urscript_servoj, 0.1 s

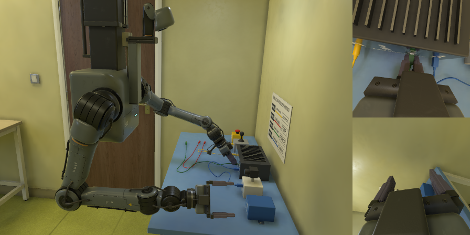R joints -24 -3 -1 121 -6 -6 60, 494 -198 201, 99 10 3, 7 -45 -89, 94. L joints 20 61 -34 90 -36 -27 80, 568 448 56, 61 0 -80, -1 -100 0, 14. Torso joints 460. Base. Camera 398 -1044 720, -11 96 -27, 99 13 2
servoj([-0.4255, -0.0557, -0.0247, 2.1191, -0.1060, -0.0975, 1.0501]) # right
rq_move(0) # right
servoj([0.3452, 1.0578, -0.5961, 1.5624, -0.6222, -0.4763, 1.3915]) # left
rq_move(218) # left
set_torso([0.460])
set_base([0.000, 0.000, 0.0000])

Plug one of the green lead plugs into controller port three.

servoj([-0.4146, -0.0564, -0.0250, 2.1134, -0.1058, -0.0998, 1.0508]) # right
servoj([0.3666, 1.0393, -0.5936, 1.5377, -0.5940, -0.4702, 1.3653]) # left
rq_move(236) # left
set_base([0.000, 0.000, -0.0001])
